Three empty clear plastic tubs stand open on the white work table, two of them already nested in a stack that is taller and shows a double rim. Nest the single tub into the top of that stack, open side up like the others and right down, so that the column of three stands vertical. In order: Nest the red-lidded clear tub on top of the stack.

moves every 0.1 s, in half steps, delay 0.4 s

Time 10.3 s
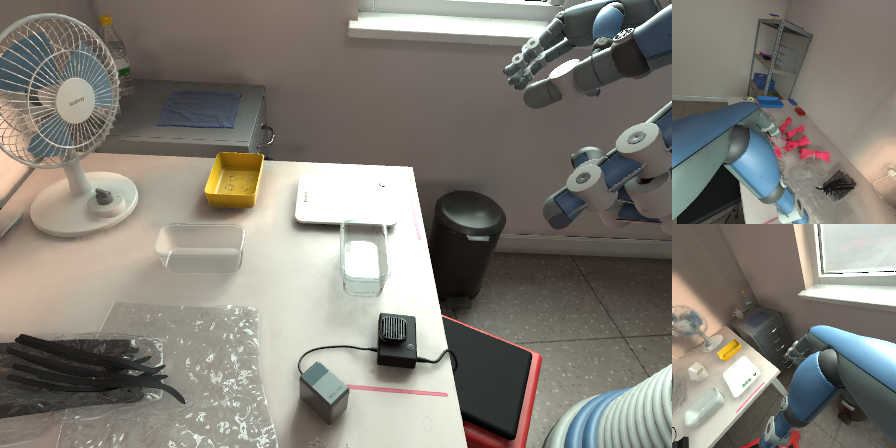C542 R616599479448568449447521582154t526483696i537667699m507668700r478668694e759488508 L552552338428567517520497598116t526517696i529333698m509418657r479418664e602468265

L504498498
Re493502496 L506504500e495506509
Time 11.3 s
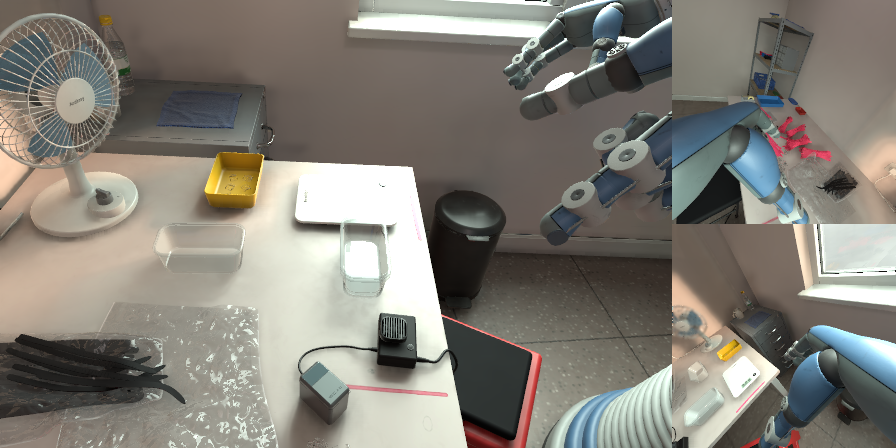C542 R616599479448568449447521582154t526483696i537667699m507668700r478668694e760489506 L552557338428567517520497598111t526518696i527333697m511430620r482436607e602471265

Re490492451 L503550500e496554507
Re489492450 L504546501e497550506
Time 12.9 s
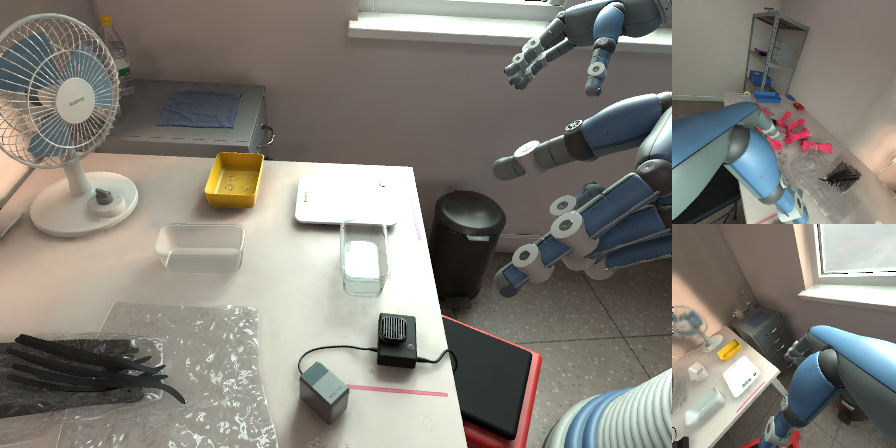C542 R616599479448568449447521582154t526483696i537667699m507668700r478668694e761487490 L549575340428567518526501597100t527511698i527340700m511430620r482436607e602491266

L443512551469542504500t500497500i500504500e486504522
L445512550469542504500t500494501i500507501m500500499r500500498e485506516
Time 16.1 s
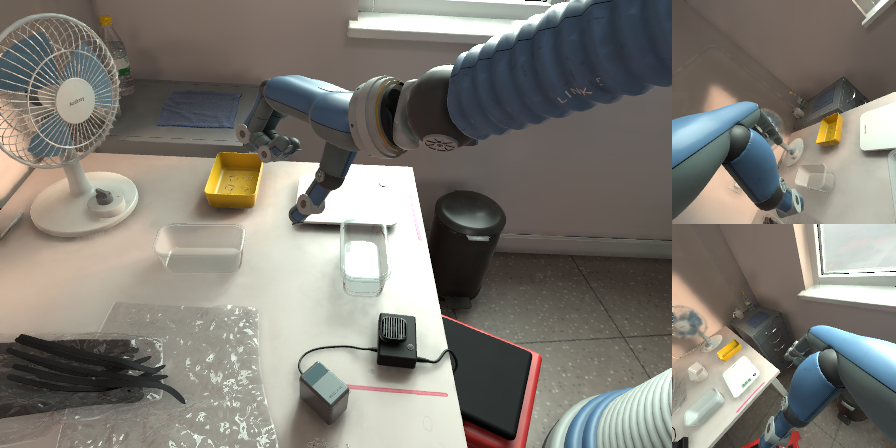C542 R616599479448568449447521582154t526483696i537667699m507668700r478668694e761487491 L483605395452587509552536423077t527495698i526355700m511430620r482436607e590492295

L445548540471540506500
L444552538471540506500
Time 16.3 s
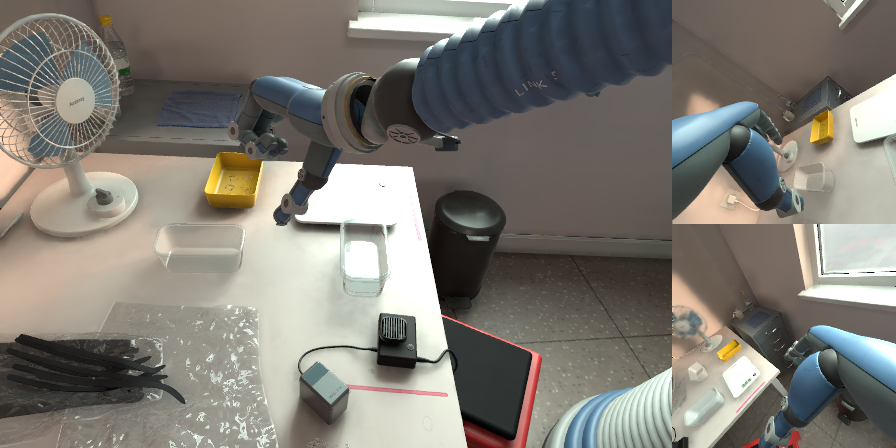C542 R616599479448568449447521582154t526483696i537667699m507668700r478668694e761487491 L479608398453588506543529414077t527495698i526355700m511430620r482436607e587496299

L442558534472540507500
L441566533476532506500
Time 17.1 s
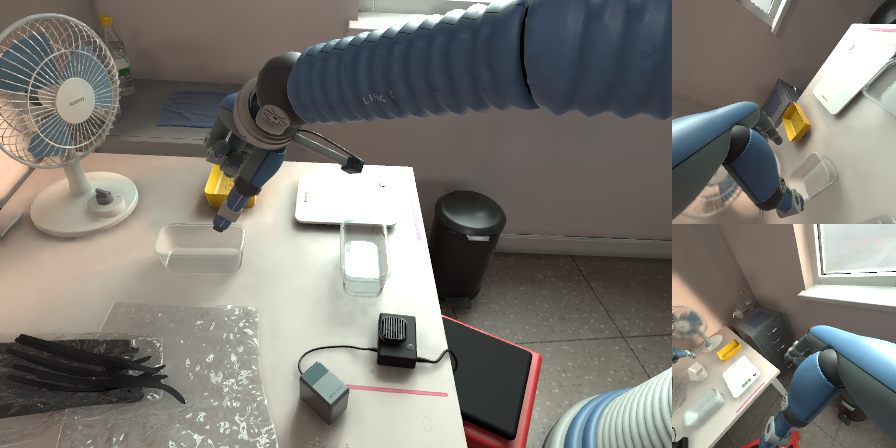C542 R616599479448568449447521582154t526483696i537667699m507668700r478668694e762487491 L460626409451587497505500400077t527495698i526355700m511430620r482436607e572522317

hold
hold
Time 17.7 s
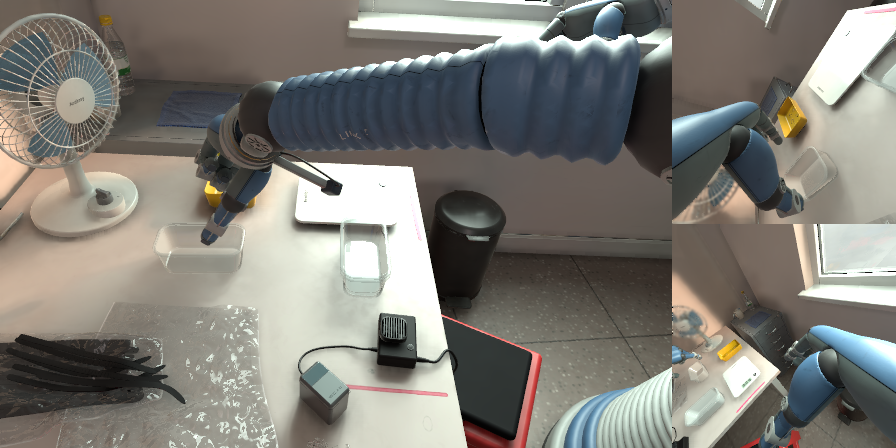C542 R616599479448568449447521582154t526483696i537667699m507668700r478668694e762487491 L456634410450587498503500400077t527495698i526355700m511430620r482436607e569534320

L508488500
hold
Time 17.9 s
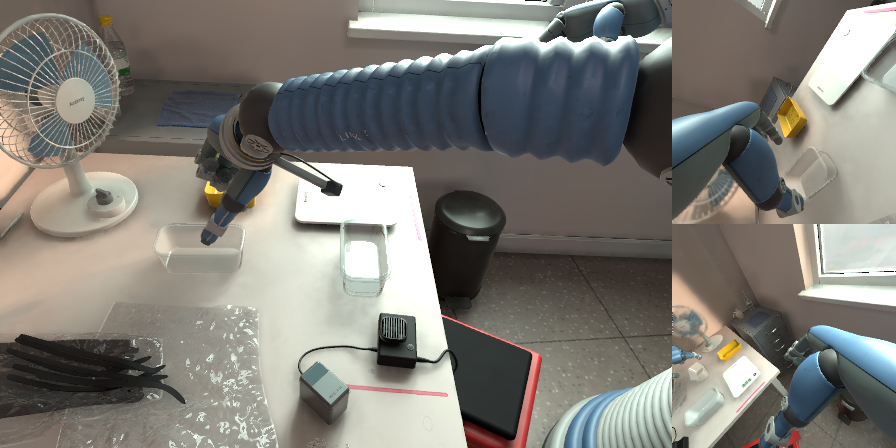C542 R616599479448568449447521582154t526483696i537667699m507668700r478668694e762487491 L456634411450587498503500400077t527495698i526355700m511430620r482436607e568534320

hold
hold
hold
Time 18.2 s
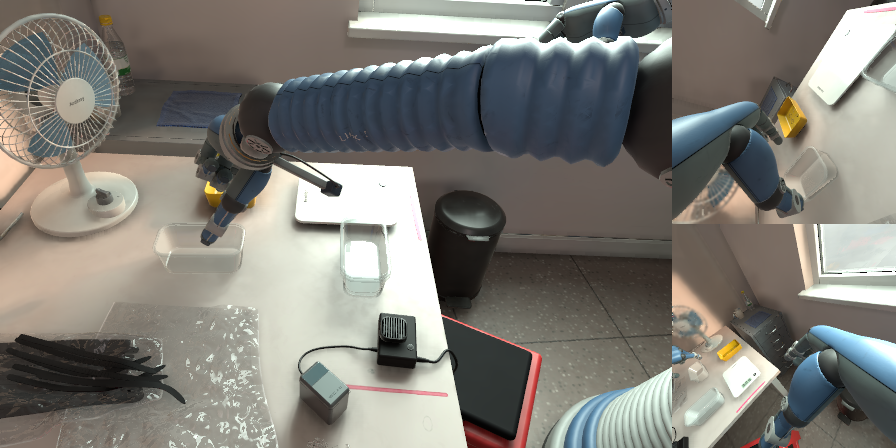C542 R616599479448568449447521582154t526483696i537667699m507668700r478668694e762487491 L456634411450587498503500400077t527495698i526355700m511430620r482436607e568534320

L490508499t500496500i500503500
L479522500t500495500r500500499
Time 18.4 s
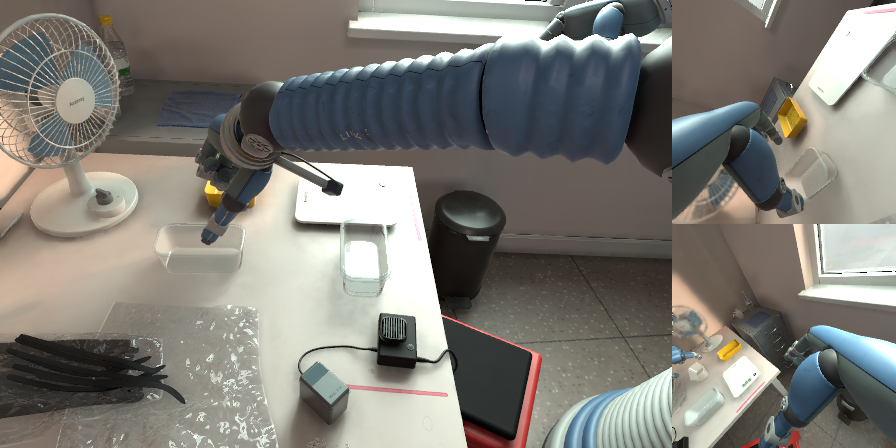C542 R616599479448568449447521582154t526483696i537667699m507668700r478668694e762487491 L456634411450586498503500400077t527495698i526355700m511430620r482436607e569533320

L464542498t500486501i501512501m500500496r500499496
L460560499t500496500i500502500m500500499r499500500
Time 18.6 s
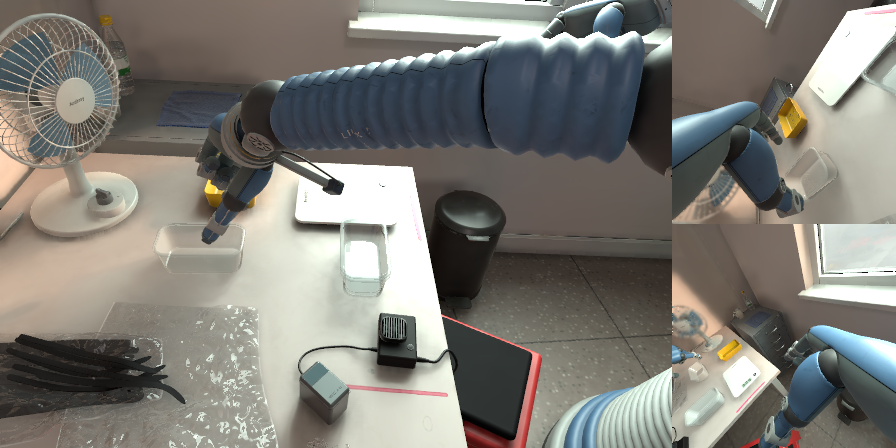C542 R616599479448568449447521582154t526483696i537667699m507668700r478668694e762487491 L456634411450586498503500400077t527495698i526355700m511430620r482436607e569533320

L462570498t500502500m500500501r500500501
L470572497
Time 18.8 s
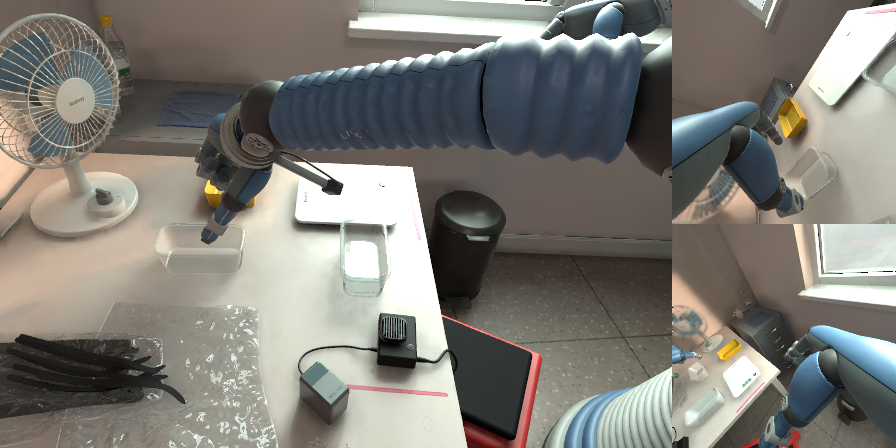C542 R616599479448568449447521582154t526483696i537667699m507668700r478668694e762487491 L455634411450586498503500400074t527493698i527357700m511430620r482436607e569533320

L481562497
L491548498t500501500
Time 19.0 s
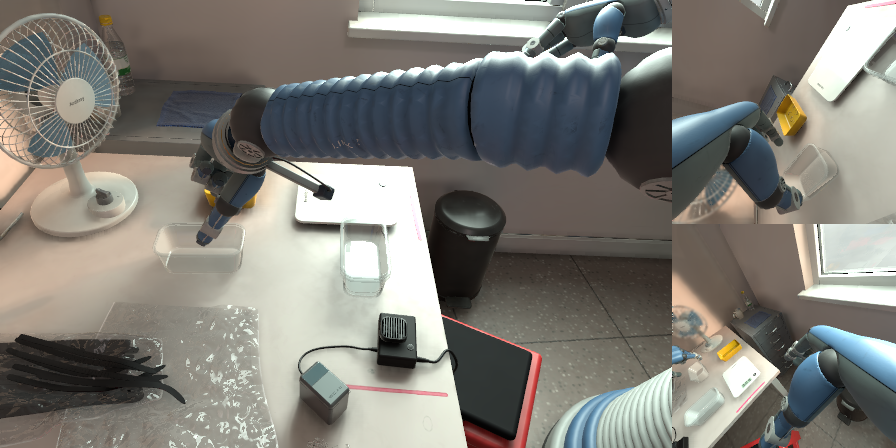C542 R616599479448568449447521582154t526483696i537667699m507668700r478668694e762487491 L452638411450587498503499400064t527486698i527363700m511430618r482435604e568538322

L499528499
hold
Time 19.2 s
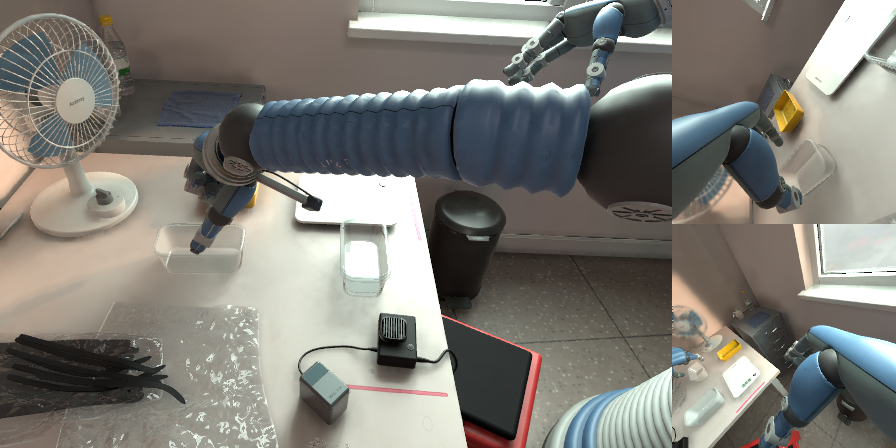C542 R616599479448568449447521582154t526483696i537667699m507668700r478668694e762487491 L449644411451587498503499400068t527489698i527360700m511430619r482435606e567546326

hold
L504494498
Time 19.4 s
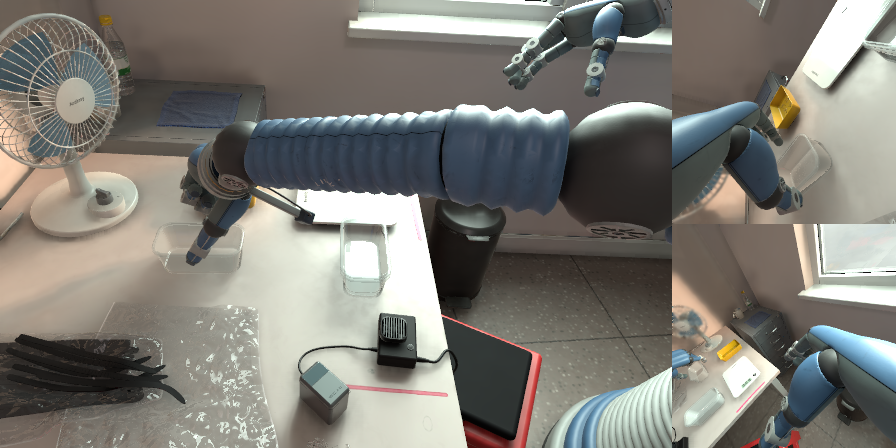C542 R616599479448568449447521582154t526483696i537667699m507668700r478668694e762487491 L447649410451587498503499400070t527491698i527359700m511430620r482435606e566553328

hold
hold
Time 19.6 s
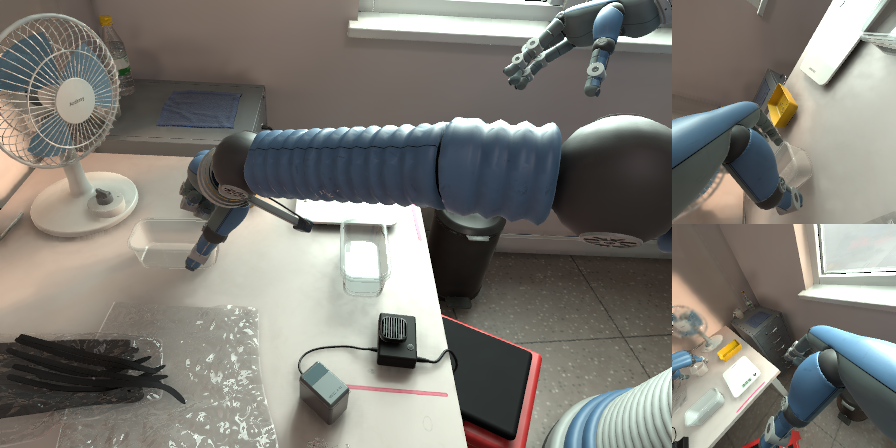C542 R616599479448568449447521582154t526483696i537667699m507668700r478668694e762487491 L446652410450587498503500400070t527491698i527359700m511430620r482435606e566556329

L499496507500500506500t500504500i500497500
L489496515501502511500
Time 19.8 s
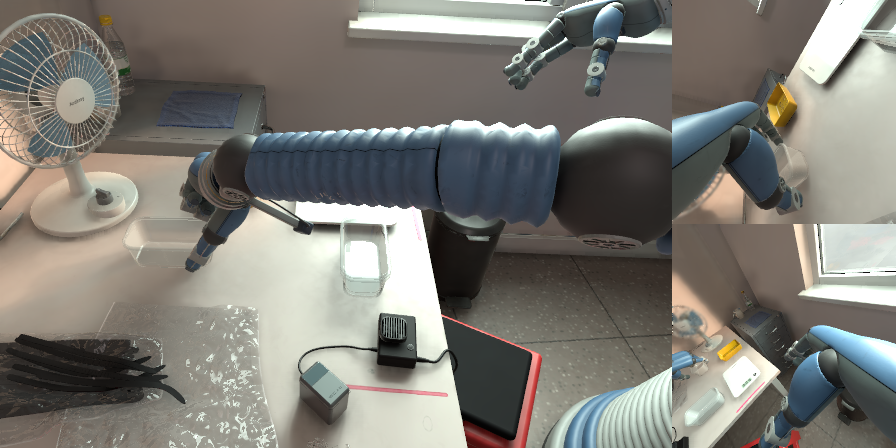C542 R616599479448568449447521582154t526483696i537667699m507668700r478668694e762487491 L446652411450587498503500400070t527491698i527359700m511430620r482435606e566556329

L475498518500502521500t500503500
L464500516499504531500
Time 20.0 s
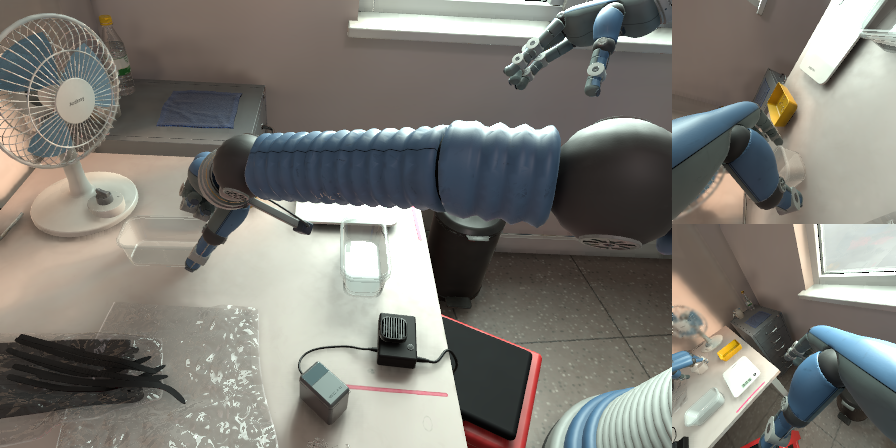C542 R616599479448568449447521582154t526483696i537667699m507668700r478668694e762487491 L446652410450587498503500400070t527491698i527359700m511430620r482435606e566557329

L455502508499502540500
L452500503499502543500
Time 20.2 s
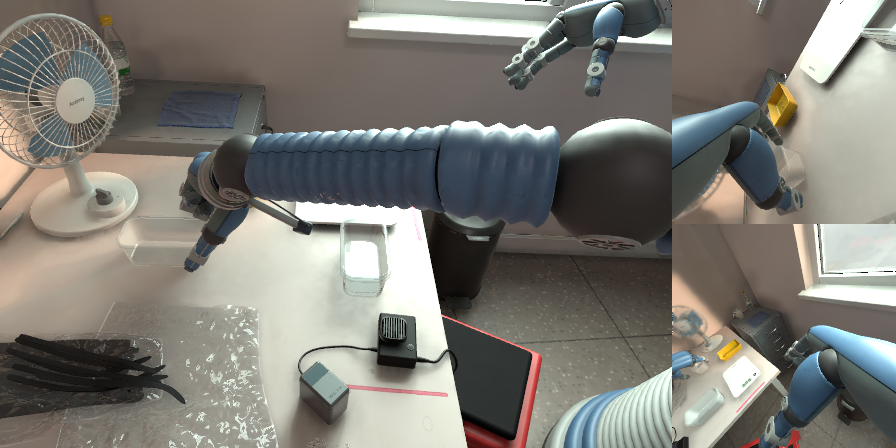C542 R616599479448568449447521582154t526483696i537667699m507668700r478668694e762487491 L445652411449586498503500400073t527492698i527358700m511430620r482435606e566557329

L456498498499502534500
L463496496500502524500
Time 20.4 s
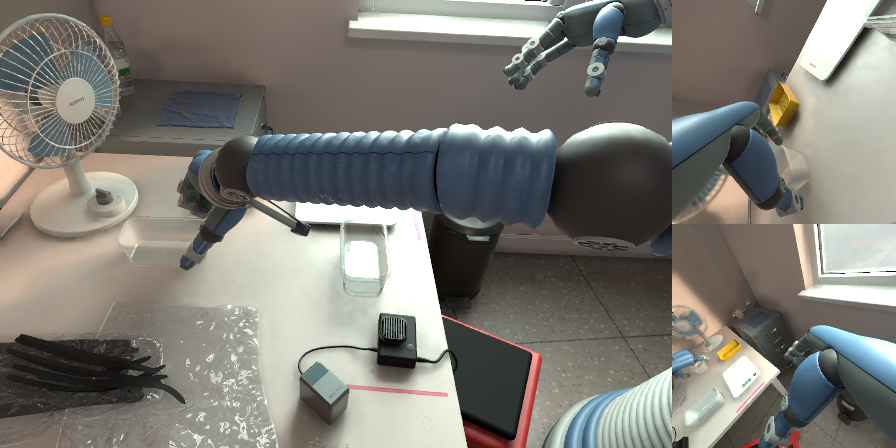C542 R616599479448568449447521582154t526483696i537667699m507668700r478668694e762487491 L443653413445583499502500400075t527494698i527357700m511430620r482435606e566559331

L476492497501502514500
L491494498
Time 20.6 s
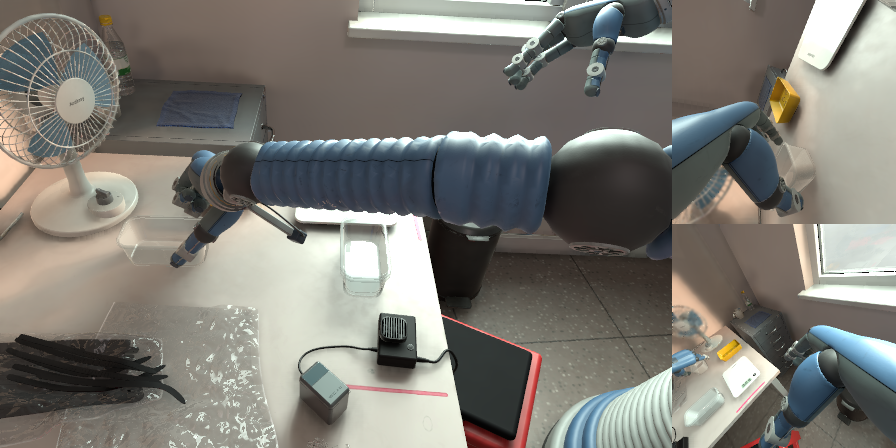C542 R616599479448568449447521582154t526483696i537667699m507668700r478668694e762487491 L438653414437577499502500400075t527494698i527357700m511430620r482435606e566560331

hold
hold
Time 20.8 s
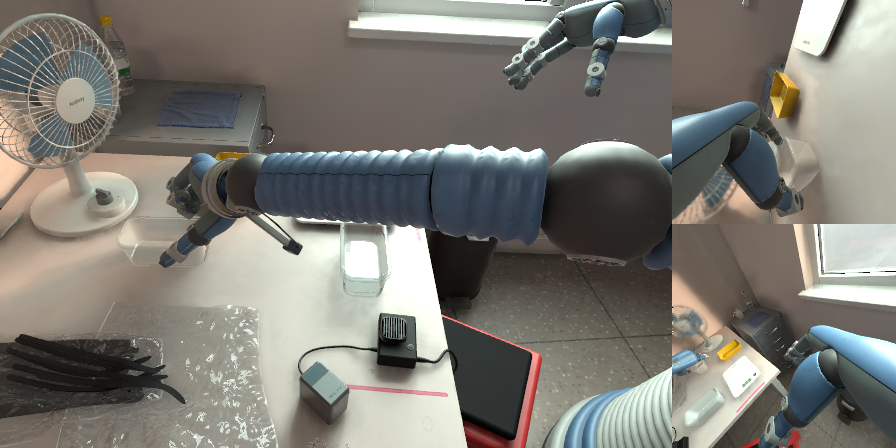C542 R616599479448568449447521582154t526483696i537667699m507668700r478668694e762487491 L434653414430571499501499400075t527494698i527357700m511430620r482435606e566563330

hold
hold
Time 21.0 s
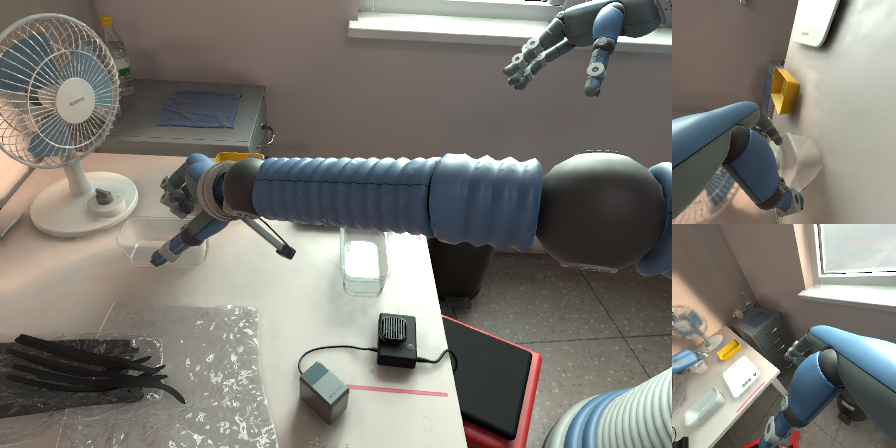C542 R616599479448568449447521582154t526483696i537667699m507668700r478668694e762487491 L431653414428569499501500400075t527494698i527357700m511430620r482435606e566566331

Lt500495500i500503500
Lt500488500i500511500
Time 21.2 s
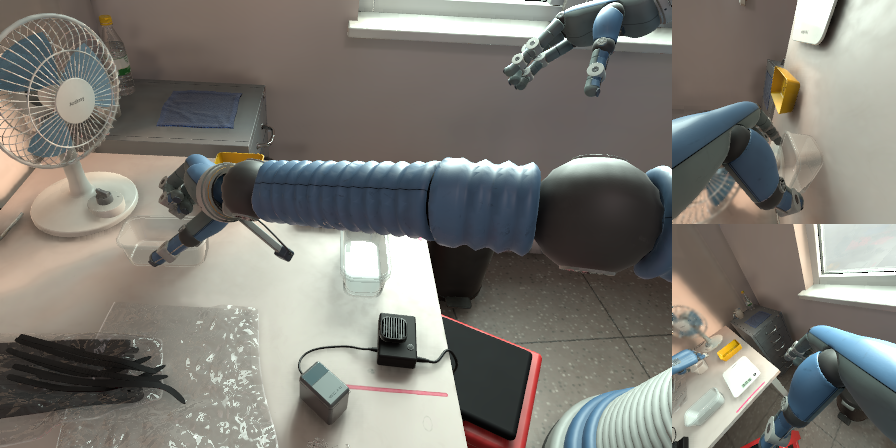C542 R616599479448568449447521582154t526483696i537667699m507668700r478668694e762487491 L431653414427568500501500400075t527494698i527357700m511430620r482435606e566567331

Lt500488500i500511500
Lt500489500i500511500
Lt500504500i500511500
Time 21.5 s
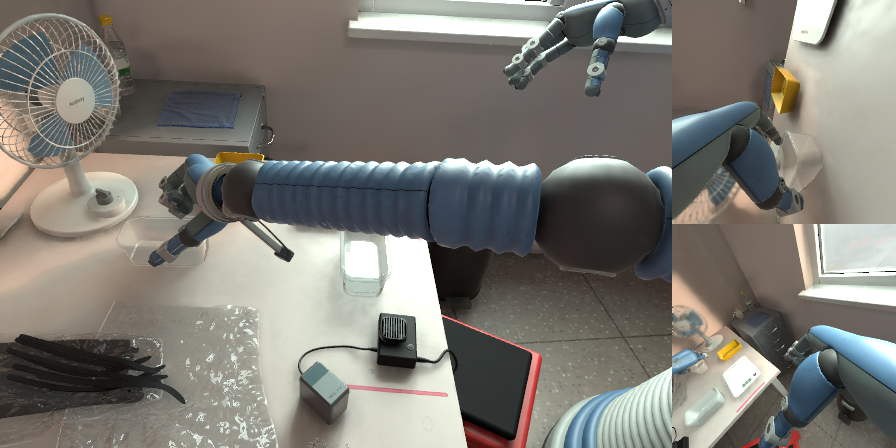C542 R616599479448568449447521582154t526483696i537667699m507668700r478668694e762487491 L431653414427568500501500400075t527494698i527357700m511430620r482435606e566567331

Lt500502500i500500499
Lt500497500i500501500m500500498r500500499
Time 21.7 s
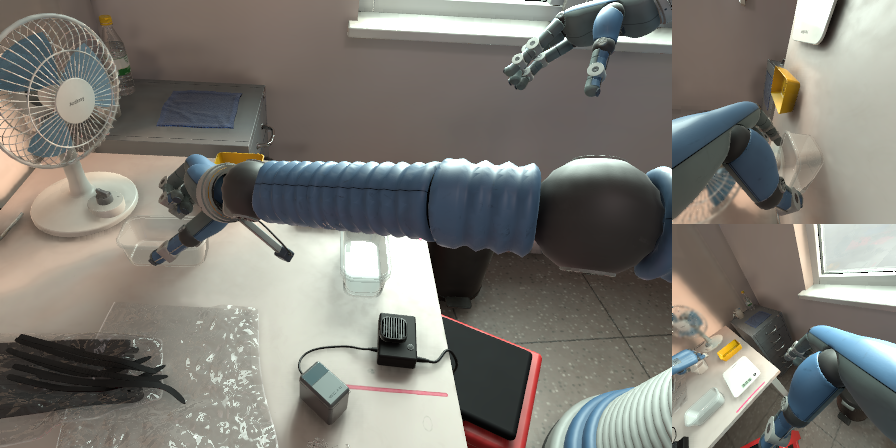C542 R616599479448568449447521582154t526483696i537667699m507668700r478668694e762487491 L431653414427568500501500400068t527489698i527361700m511430620r482435606e566567331

Lt500491500i501500500m500501495r500500495
L507490498t500494500i500503500m500501495
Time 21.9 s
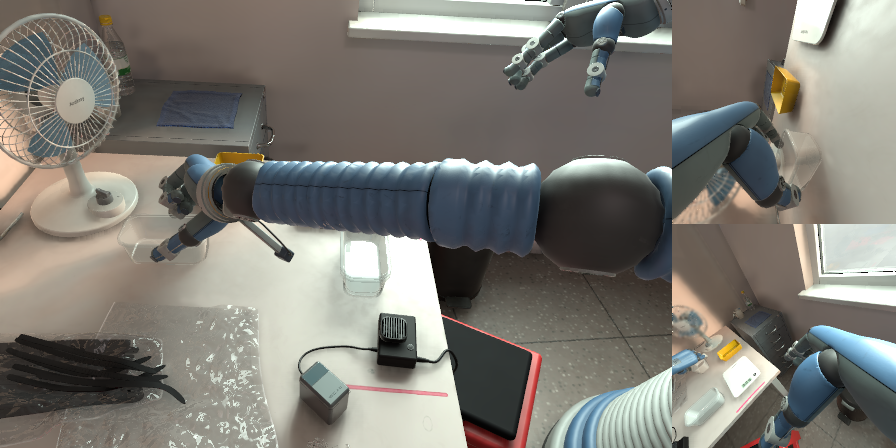C542 R616599479448568449447521582154t526483696i537667699m507668700r478668694e762487491 L431653414427568500501500400057t527482698i527368700m511430620r482435606e566567331

L508478497t500495500i500506500m500500495r500500495
L508460497i500507500m500500495r500500495
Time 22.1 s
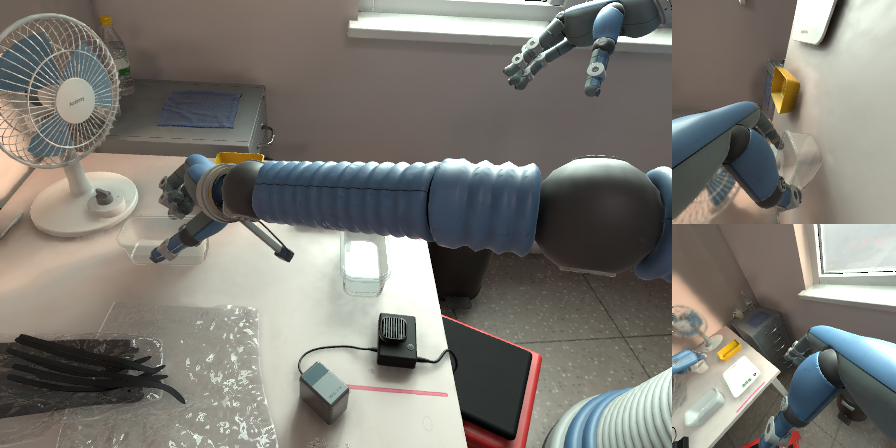C542 R616599479448568449447521582154t526483696i537667699m507668700r478668694e762487491 L431653414427568500501500400059t527486698i527372700m511430620r482435606e566567331

L511434497m500500495
L515412498t500495500m500500495r500499496
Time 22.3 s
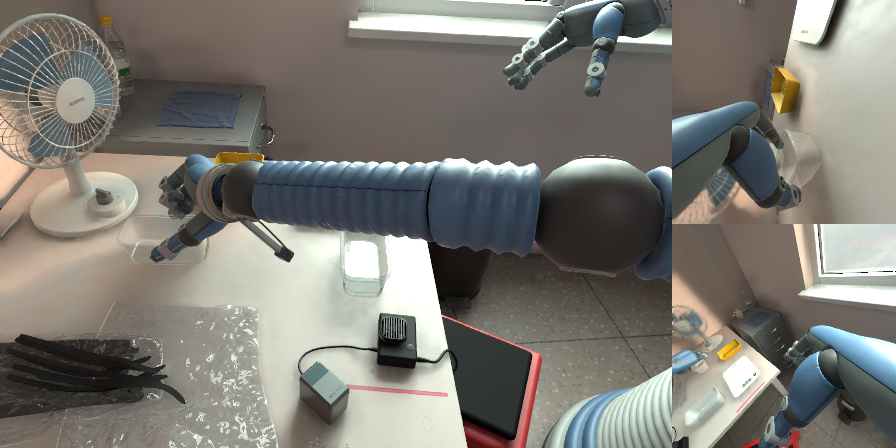C542 R616599479448568449447521582154t526483696i537667699m507668700r478668694e762487491 L431653414427568500501500400057t527483698i527369700m511430617r482435604e566567331

L528398501499494499500m500500495r500499496
L540392501499486499500
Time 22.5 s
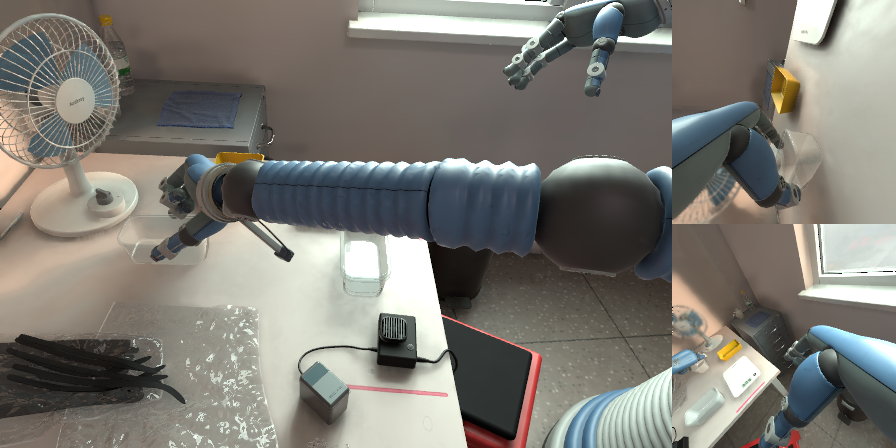C542 R616599479448568449447521582154t526483696i537667699m507668700r478668694e762487491 L431653414427568500500500400056t527482698i526370700m511430614r482435601e566567331

L551400503498478496500m500499497r499498497e521370527
L557416503498472496500
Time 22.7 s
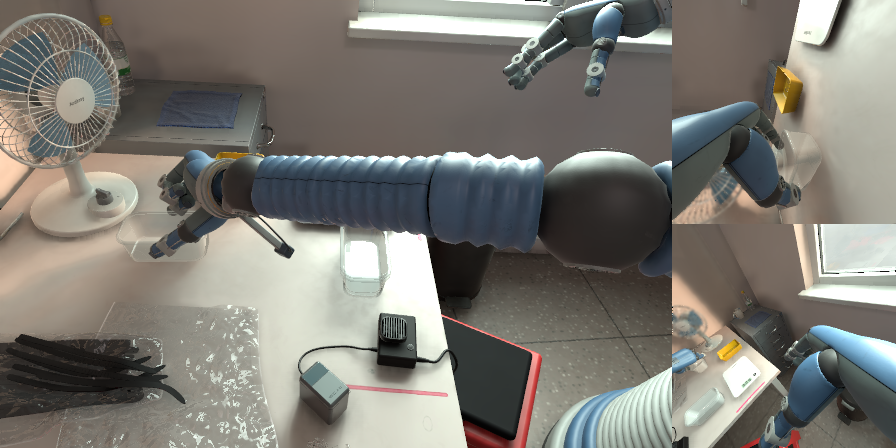C542 R616599479448568448447521582154t526483696i537667699m507668700r478668694e762487491 L431649414427568500501500400056t527482698i526370700m511430611r482435598e566564329

L559434500497470495500
R503498500 L562446499496466496500
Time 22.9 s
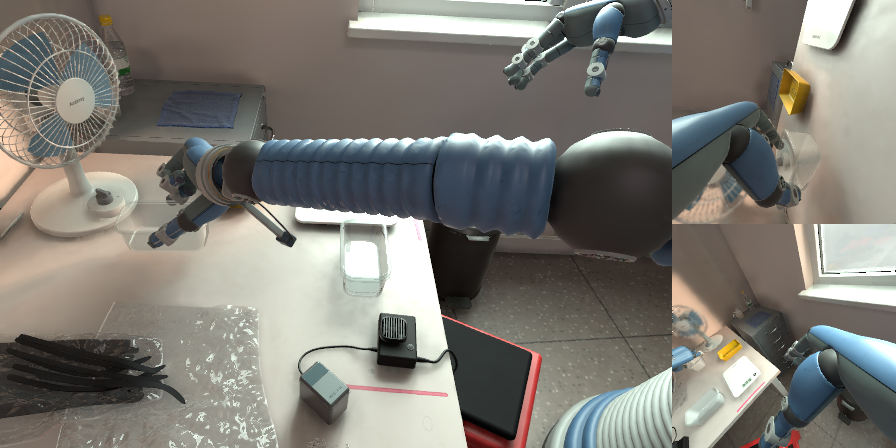C542 R616599479448568448447521582154t526483696i537667699m507668700r478668694e762487491 L432642414426568500501500400056t527483698i526371700m511430607r482434595e566556327

L565452497496464496500
L566454495496460496500
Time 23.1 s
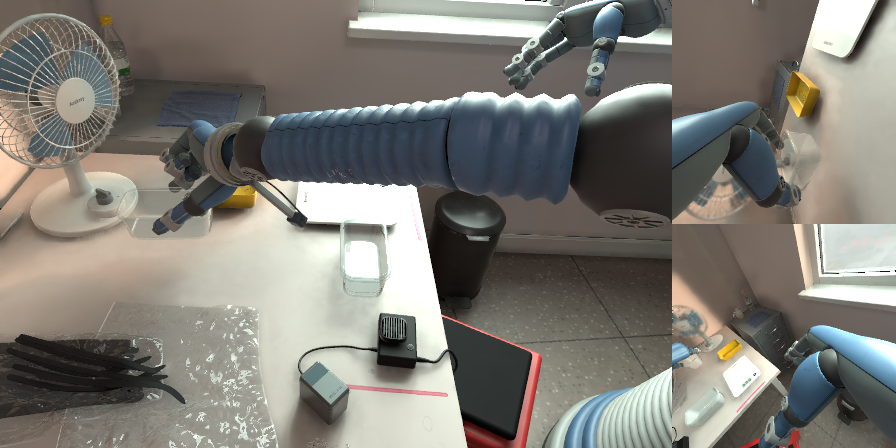C542 R616599479448568448447522582154t526483696i537667699m507668700r478668694e762487491 L435634414427568496505501400056t527483698i526371700m511430605r482434593e567544327

L569458495494458495500
L569464495493456496500
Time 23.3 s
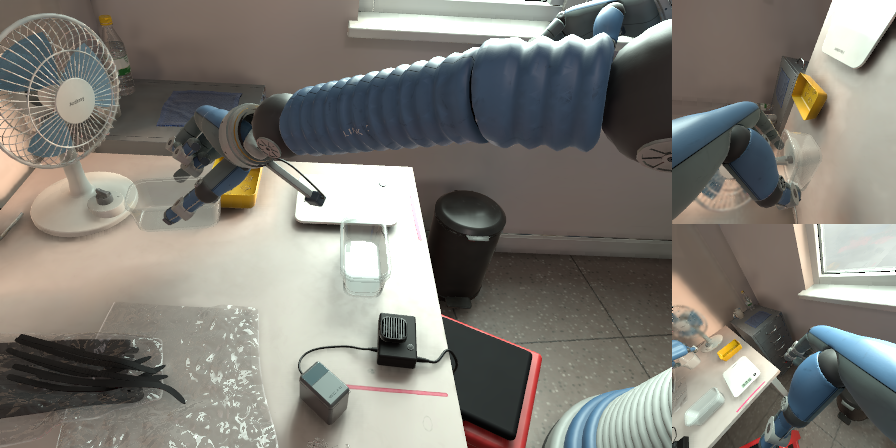C542 R616599479448568448447522582154t526483696i537667699m507668700r478668694e762487491 L440629415428569491513501401057t527483698i526371700m511429604r481432592e570533330

L571468499493454496500
L574472502493452496500
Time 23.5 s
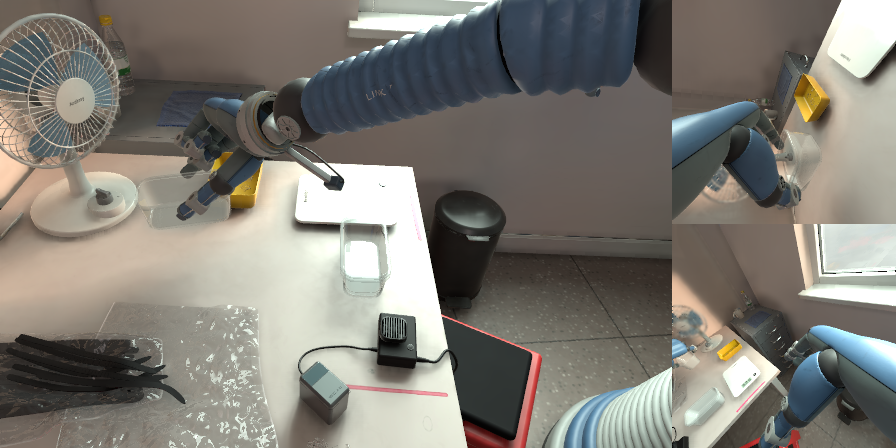C542 R616599479448568448447522582154t526483696i537667699m507668700r478668694e762486491 L445627414430570485521500402057t527483698i526371700m511429604r481432592e576523338

R503496500 L578476503493452496500e633542687
L584480505493450496500e631564677
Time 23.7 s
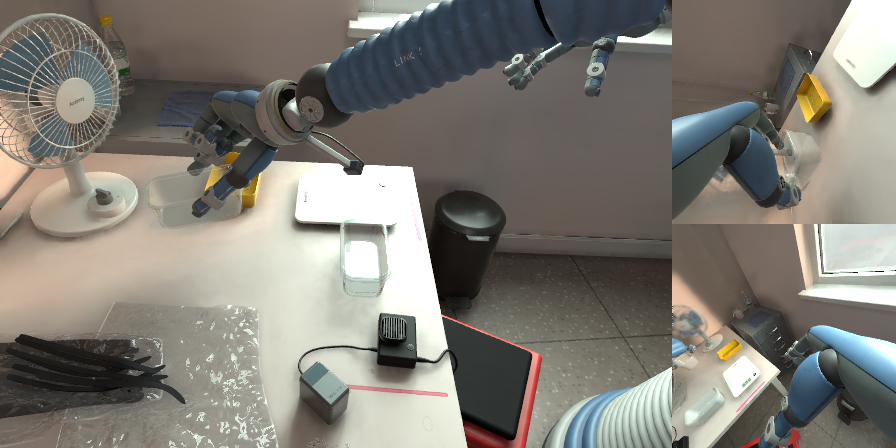C542 R616599479448568448447522582154t526483696i537667699m507668700r478668694e761486491 L450624413433571478531500405057t527483698i526371700m511429604r481432592e583515349

L587484505493448496500e628582663
L587488505493446496500e620596645
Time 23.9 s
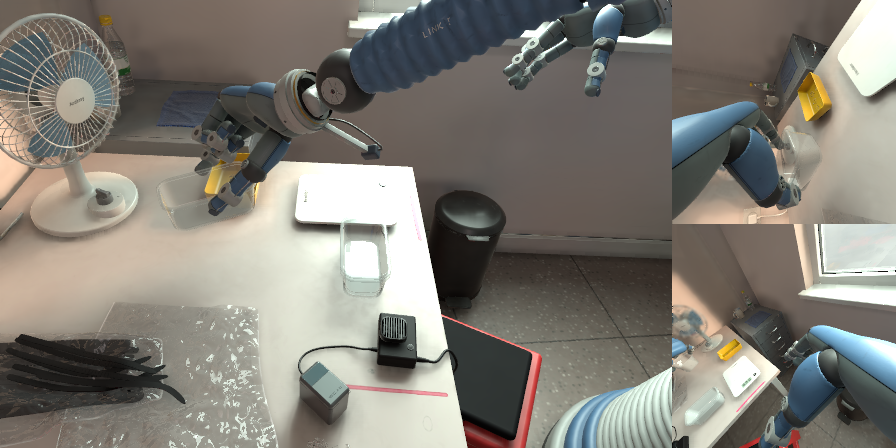C542 R616599479448568448447522582154t526483696i537667699m507668700r478668694e761486491 L456622412437572470541499409057t527483698i526371700m511429604r481432592e592511362

L588492507493446496500e603606625
L590496508493448496500e589608604
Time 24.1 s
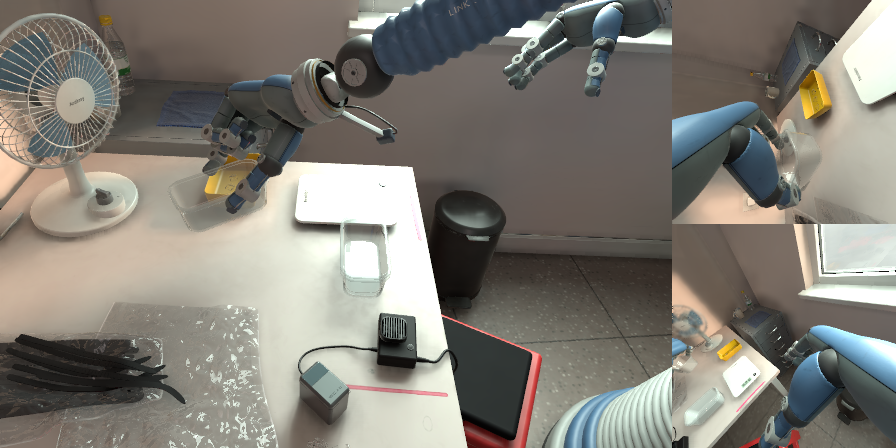C542 R616599479448568448447522582154t526483696i537667699m507668700r478668694e761486490 L461621411443573463552497415057t527483698i526371700m511429604r481432592e602510375

R503498497 L590500508493448496500e574608585
L592504505493448496500e557594565
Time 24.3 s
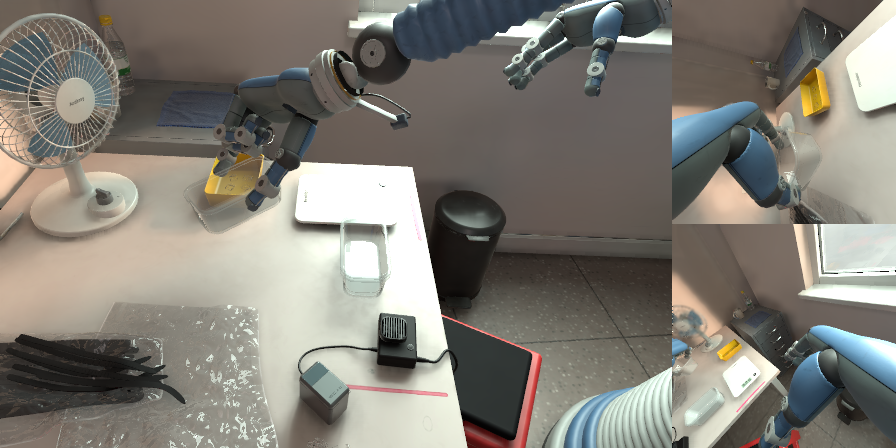C542 R616599479448568448447522582154t526483696i537667699m507668700r478668694e761486490 L468620411449573455563496422057t527483698i526371700m511429604r481432592e612513386

L594510503493448496500e538576545
L594514501493448496500e515552525
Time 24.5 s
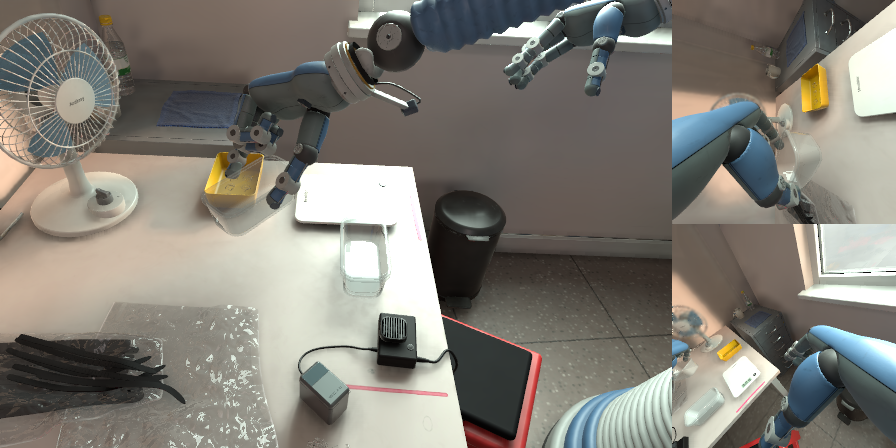C542 R616599479448568448447522582154t526483696i537667699m507668700r478668694e761486490 L475619410457574448573494432057t527483698i526371700m511429604r481432592e621518396

R501498499 L595516499494448495500e501536511
L598520496494448495500e490528505
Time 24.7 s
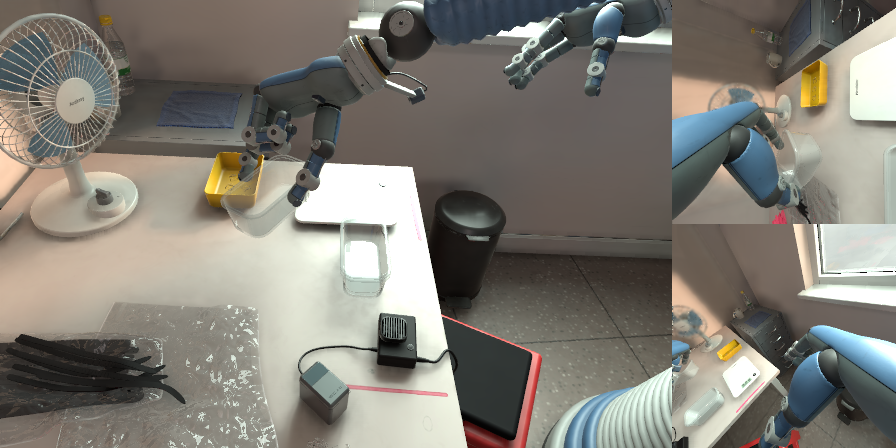C542 R616599479448568448447522582154t526483696i537667699m507668700r478668694e761486490 L482619410466574442582493443057t527483698i526371700m511429604r481432592e628524403

L600524496495450493500e485526502
L602532495495452493500e482524500
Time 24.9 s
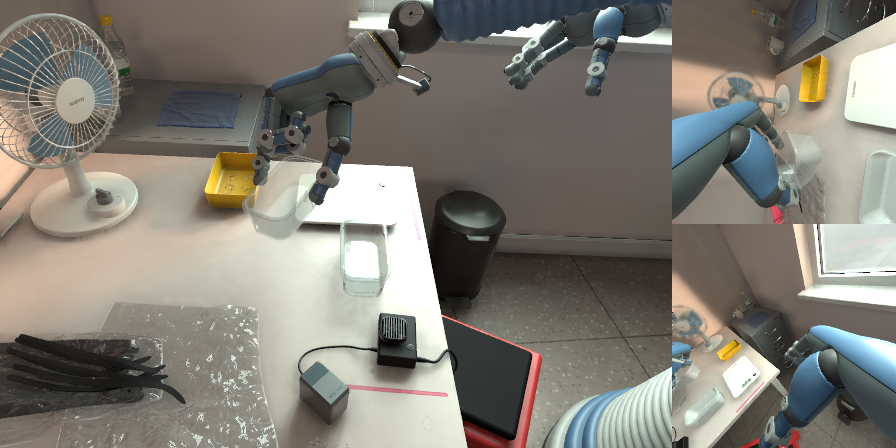C542 R617599479448568449447521582154t526483696i537667699m507668700r478668694e761486490 L489619410475574437589491455057t527483698i526371700m511429604r481432592e633529407

L599538495495460493500e483518498
L586540497497472495500e484504494
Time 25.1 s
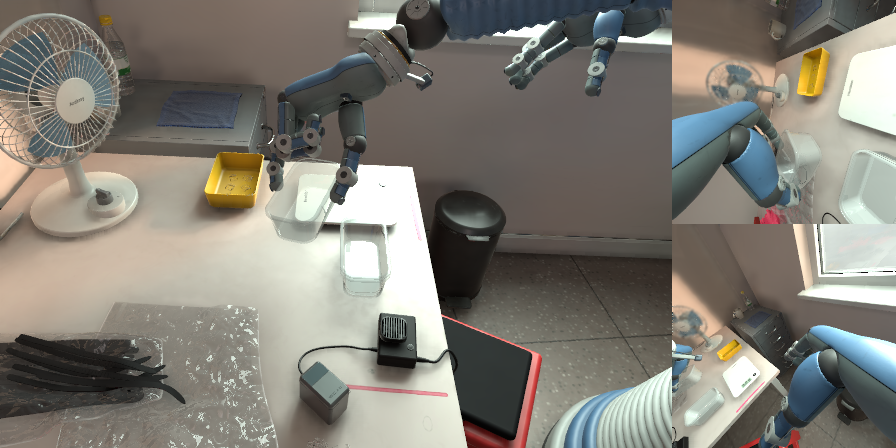C542 R617599479448568448447521582154t526483696i537667699m507668700r478668694e761486490 L496621410485573434594490467057t527483698i526371700m511429604r481432592e635531408

L568536499e485496492
L544524499
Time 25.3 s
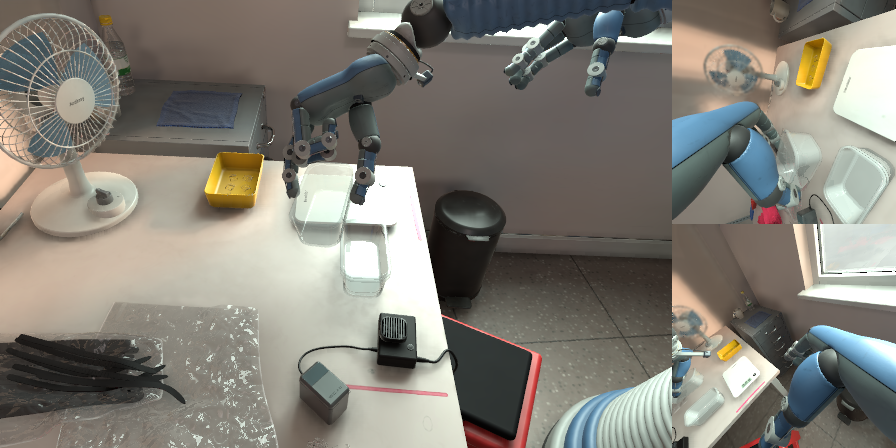C542 R617599479448568448447521582154t526483696i537667699m507668700r478668694e761486491 L504622409495573432598489481057t527483698i526371700m511429604r481432592e636531409

L524514500
hold
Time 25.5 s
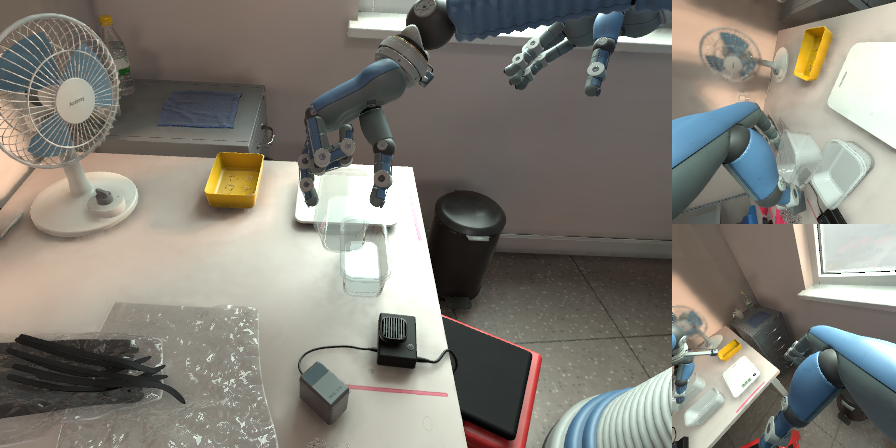C542 R617599479448568448447521582154t526483696i537667699m507668700r478668694e761486491 L512625409503572431599488493057t527483698i526371700m511429604r481432592e636531409

hold
hold
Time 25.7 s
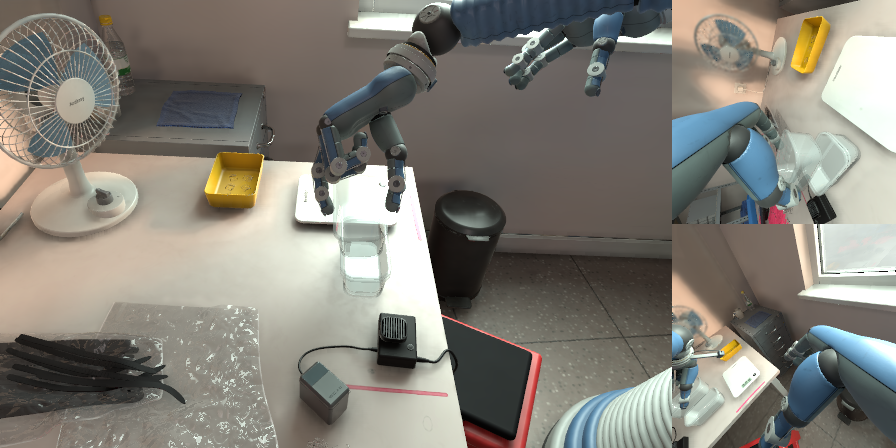C542 R617599479448568448447522582154t526483696i537667699m507668700r478668694e761486490 L518628408508572431599488498057t527483698i526371700m511429604r481432592e637530409

hold
hold
